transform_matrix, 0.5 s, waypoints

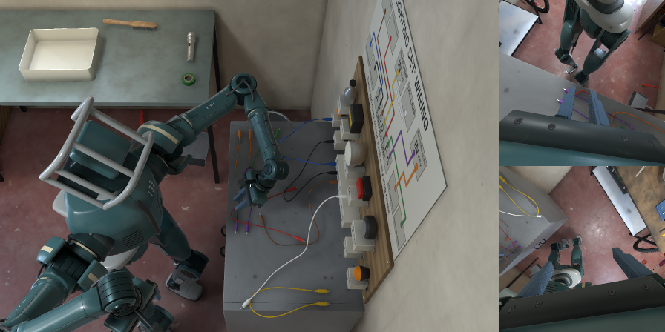R 322 -252 1340, 0 0 -100, 0 -100 0, 110. L 290 241 1032, -45 -37 -82, -62 78 -1, 25. Base. Camera 671 -365 2421, -26 46 -85, 88 47 -1
right matrix: 1.000 0.001 0.001 0.322 0.001 -1.000 0.000 -0.252 0.001 0.000 -1.000 1.340; gripper: 0.110
left matrix: -0.641 -0.625 -0.446 0.290 -0.507 0.781 -0.366 0.241 0.577 -0.008 -0.817 1.032; gripper: 0.025
base: 0.000 0.000 0.000

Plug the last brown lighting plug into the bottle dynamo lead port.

right matrix: 1.000 0.000 -0.001 0.322 0.000 -1.000 0.000 -0.252 -0.001 0.000 -1.000 1.340
left matrix: -0.823 -0.002 -0.568 0.308 0.004 1.000 -0.009 0.233 0.568 -0.010 -0.823 1.012
